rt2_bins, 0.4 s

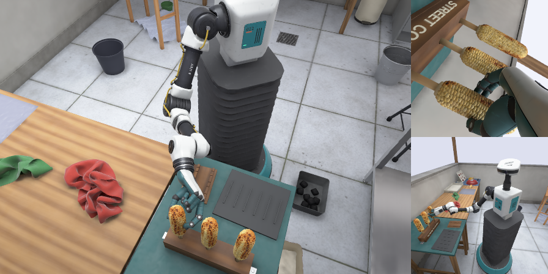R 622 -450 186, 66 -72 -21, 73 68 0, 41, tips 14 18 124, 24 74 125, 6 74 125, -10 43 56, -22 41 51. Base. Camera 949 -483 989, -58 20 -79, 32 95 0

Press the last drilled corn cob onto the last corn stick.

0 129 128 140 128 128 128 186 128 128 128 128 128 128 128 128 128 128 128 128 128 128 128 128 128 128
